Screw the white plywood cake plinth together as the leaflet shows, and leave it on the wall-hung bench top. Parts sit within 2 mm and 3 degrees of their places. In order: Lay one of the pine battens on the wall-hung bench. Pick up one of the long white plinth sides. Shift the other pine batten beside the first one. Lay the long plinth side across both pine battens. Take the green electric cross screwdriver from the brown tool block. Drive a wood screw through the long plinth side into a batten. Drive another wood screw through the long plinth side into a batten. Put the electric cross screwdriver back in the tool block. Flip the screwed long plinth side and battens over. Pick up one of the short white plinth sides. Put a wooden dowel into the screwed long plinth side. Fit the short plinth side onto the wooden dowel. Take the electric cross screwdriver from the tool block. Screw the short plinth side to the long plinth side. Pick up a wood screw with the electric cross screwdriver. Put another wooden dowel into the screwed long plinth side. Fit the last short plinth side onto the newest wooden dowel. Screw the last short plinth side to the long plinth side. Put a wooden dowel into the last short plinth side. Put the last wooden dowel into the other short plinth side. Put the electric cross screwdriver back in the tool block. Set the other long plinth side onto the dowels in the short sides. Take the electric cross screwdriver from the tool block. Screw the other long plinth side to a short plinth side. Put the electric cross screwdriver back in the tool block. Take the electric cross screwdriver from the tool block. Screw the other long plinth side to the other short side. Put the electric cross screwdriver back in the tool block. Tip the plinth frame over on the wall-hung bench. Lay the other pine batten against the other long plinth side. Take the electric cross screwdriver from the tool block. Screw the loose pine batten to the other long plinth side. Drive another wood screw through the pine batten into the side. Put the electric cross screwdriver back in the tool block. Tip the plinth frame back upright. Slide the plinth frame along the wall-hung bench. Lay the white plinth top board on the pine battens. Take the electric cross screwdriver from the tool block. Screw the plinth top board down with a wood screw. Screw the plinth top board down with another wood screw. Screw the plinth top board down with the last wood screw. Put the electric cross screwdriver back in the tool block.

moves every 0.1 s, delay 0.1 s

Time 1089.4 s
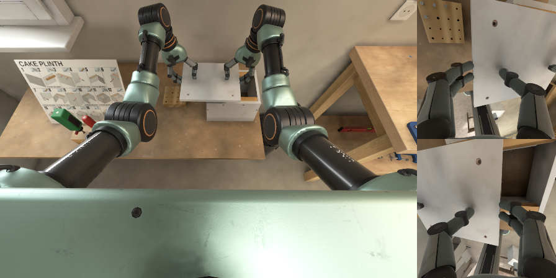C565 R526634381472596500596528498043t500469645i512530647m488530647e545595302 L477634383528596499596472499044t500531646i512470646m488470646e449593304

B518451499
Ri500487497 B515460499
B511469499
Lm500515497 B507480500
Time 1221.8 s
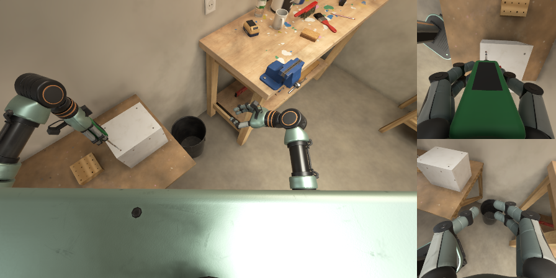C565 R528655351430556545550492586026t500478646i512521647m488522647e570627245 L399642323500600501435500576035t500526645i512474646m488474646e377596247

L501503499
L501503499
L501502499
L501502498
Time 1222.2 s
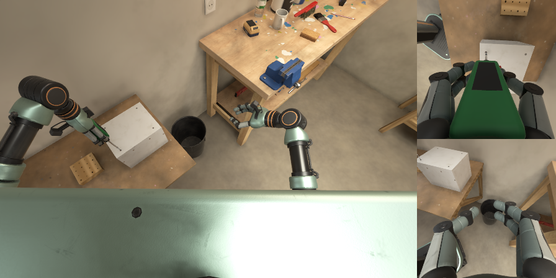C565 R528655351430556545550492586026t500478646i512521647m488522647e570627245 L399644323500600501435500576035t500526645i512474646m488474646e379598246

L501502498
L501503498
L501503499
L501502499
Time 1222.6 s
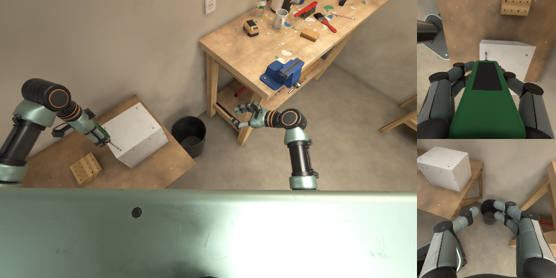C565 R528655351430556545550492586026t500478646i512521647m488522647e570627245 L399646323500600501435500576035t500526645i512474646m488474646e379599246

L501502499500500501500
L501502498
L501502498
L501502498
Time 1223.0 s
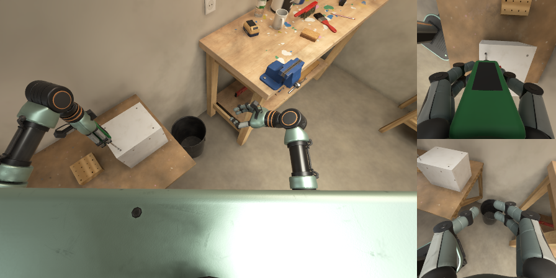C565 R528655351430556545550492586026t500478646i512521647m488522647e570627245 L399647323500600501435499576035t500526645i512474646m488474646e381601246

L501498499
L500498499
hold
hold
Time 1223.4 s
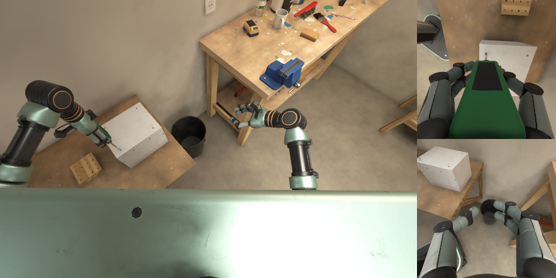C565 R528655351430556545550492586026t500478646i512521647m488522647e570627245 L399647323500600500435500576035t500526645i512474646m488474646e381601246

hold
hold
hold
L500500499
L501501499
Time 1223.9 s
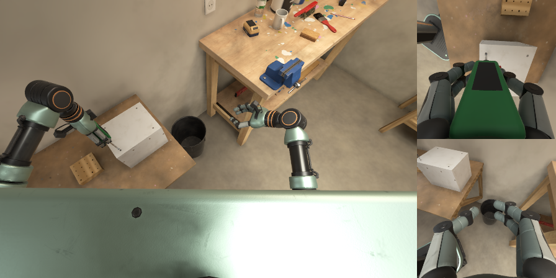C565 R528655351430556545550492586026t500478646i512521647m488522647e569627245 L399647323500600500434500576035t500526645i512474646m488474646e381601246

L501503499
hold
hold
L499504499
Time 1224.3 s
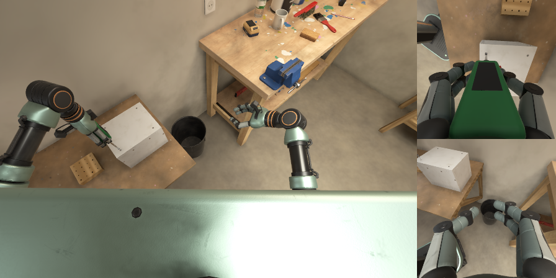C565 R528655351430556545550492586026t500478646i512521647m488522647e569627245 L399647323500600501434499576035t500526645i512474646m488474646e381601247

hold
hold
hold
hold
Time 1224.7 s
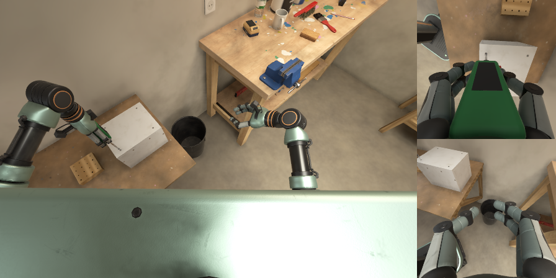C565 R528655351430556545550492586026t500478646i512521647m488522647e569627245 L399648323500600501434499575035t500526645i512474646m488474646e381601247

hold
L500504499
hold
hold
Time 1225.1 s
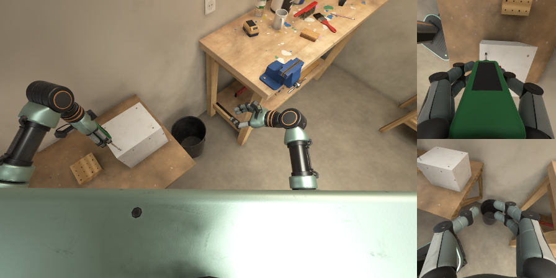C565 R528655351430556545550492586026t500478646i512521647m488522647e569627245 L399648323500600500434500575035t500526645i512474646m488474646e381601247

hold
hold
hold
hold
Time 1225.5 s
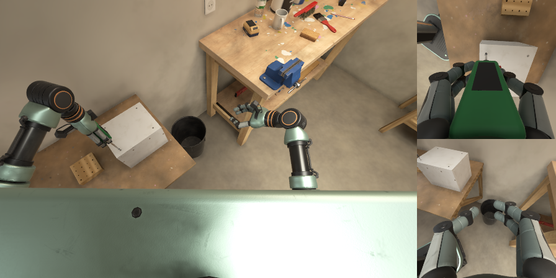C565 R528655351430556545550492586026t500478646i512521647m488522647e569627245 L399648323500600500434500575035t500526645i512474646m488474646e381602247

hold
L500504499
hold
L500505499
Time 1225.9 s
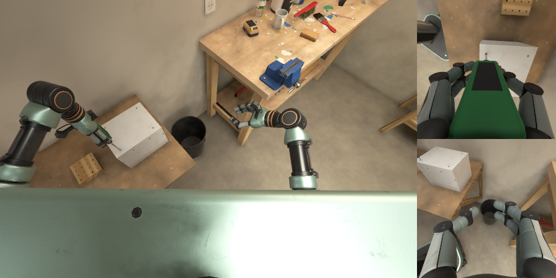C565 R528655351430556545550492586026t500478646i512521647m488522647e569627245 L399648323500600500434500575035t500526645i512474646m488474646e381602247

hold
hold
hold
L499505499
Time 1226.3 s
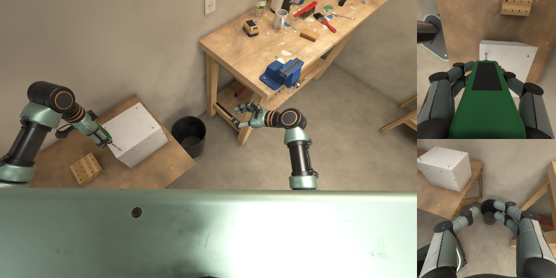C565 R528655351430556545550492586026t500478646i512521647m488522647e569627246 L399648323500600500434499575035t500526645i512474646m488474646e381602247

hold
hold
hold
L500505499
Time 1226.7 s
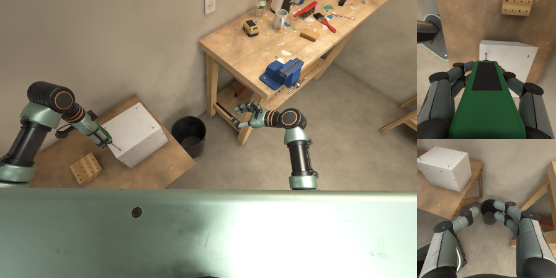C565 R528655351430556545550492586026t500478646i512521647m488522647e569627246 L399648323500600500434500575035t500526645i512474646m488474646e381602247

hold
hold
hold
hold
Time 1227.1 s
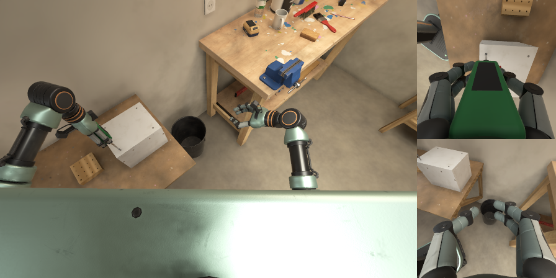C565 R528655351430556545550492586026t500478646i512521647m488522647e569627246 L399649323500600500434500575035t500526645i512474646m488474646e381602247

hold
L500505499
L500507499
L499510499
